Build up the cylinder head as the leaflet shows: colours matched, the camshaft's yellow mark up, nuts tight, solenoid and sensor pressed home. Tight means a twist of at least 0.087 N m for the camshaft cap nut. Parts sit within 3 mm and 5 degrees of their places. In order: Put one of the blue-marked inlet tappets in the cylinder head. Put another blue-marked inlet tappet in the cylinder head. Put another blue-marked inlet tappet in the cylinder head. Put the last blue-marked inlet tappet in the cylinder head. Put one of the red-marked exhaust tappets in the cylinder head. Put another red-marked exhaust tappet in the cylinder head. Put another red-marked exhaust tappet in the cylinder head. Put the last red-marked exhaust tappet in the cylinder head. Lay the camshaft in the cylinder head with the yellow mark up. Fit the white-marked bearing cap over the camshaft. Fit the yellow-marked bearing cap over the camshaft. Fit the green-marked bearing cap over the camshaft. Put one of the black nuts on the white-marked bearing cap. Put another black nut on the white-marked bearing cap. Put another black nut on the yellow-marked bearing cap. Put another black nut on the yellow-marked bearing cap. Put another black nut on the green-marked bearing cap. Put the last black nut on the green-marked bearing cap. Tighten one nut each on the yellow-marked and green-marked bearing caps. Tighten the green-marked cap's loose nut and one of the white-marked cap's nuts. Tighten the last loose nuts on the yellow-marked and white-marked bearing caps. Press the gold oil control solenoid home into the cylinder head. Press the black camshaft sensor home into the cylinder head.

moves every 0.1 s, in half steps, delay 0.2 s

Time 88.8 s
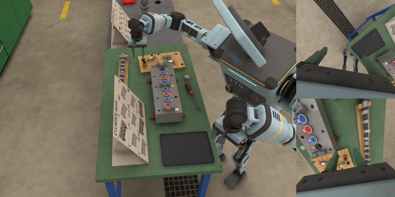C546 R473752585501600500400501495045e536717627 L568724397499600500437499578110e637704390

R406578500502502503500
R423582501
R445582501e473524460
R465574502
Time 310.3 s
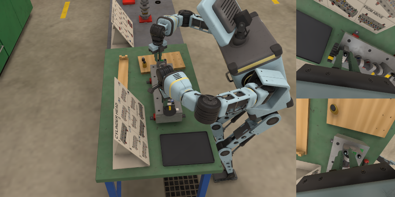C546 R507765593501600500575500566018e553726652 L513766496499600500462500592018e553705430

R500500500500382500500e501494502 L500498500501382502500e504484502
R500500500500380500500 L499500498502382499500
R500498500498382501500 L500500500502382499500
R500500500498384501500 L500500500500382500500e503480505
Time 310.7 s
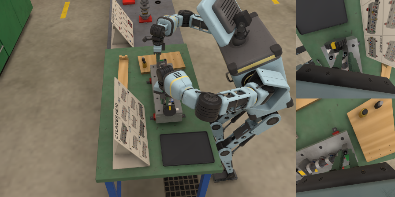C546 R507765593500600500498500600018e553726652 L513766496499600500404499529018e554702430

R500500500501382502500 L500500500500384500500
R500500500501382502500 L501500502501382502500
R500500500500382500500 L500500500500382500500
R500500500500382500500 L500500500500382500500e504478507
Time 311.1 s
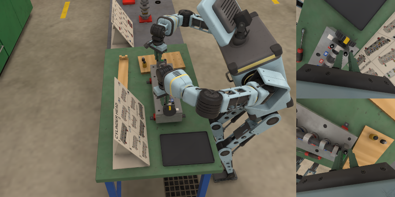C546 R507765593500600500422500563018e553726652 L513766496500600500416500446018e554698431

R500500500500382500500 L500500500500382500500
R500500500500382500500e501494502 L501498502500384500500
R500500500500382500500 L500500500500382500500
R500500500500382500500 L499500498500380500500e505476511
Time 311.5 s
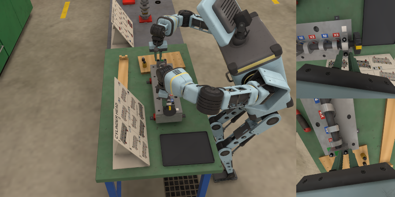C546 R507765593500600500402500481018e553727652 L513766496500600500487500401018e555695433

R500500500500382500500 L500500500500382500500
R500498500500382500500 L501498502500384500500
R500498500499382503500 L501498502500382500500
R500500500500382500500e501494502 L500500500500382500500e506472516
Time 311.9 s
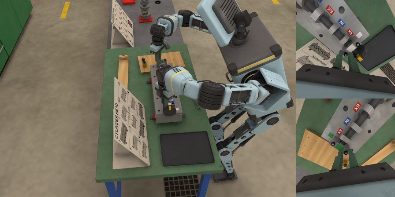C546 R507765593500600500452500412018e553726652 L513766496500600500568500427018e556690435

R500502500500408500500 L500500500500408500500
R500500500500454500500 L500500500500454500500
hold
hold
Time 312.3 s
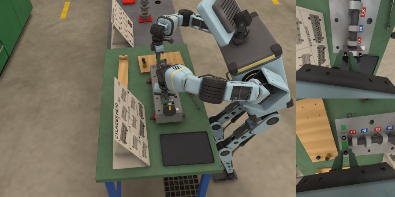C546 R507765593500600500522500403018e553726652 L513766496500600500600500491018e557685438

hold
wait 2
R500502500 L500502500
hold
hold
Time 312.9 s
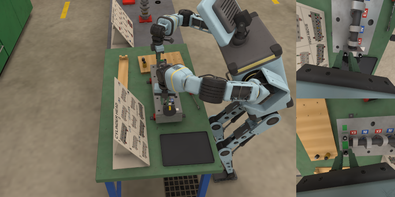C546 R507765593500600500524500403018e553726652 L513766496500600500600500492018e557685438

hold
R500500500500500500482 L500500500500500500482
hold
hold
hold
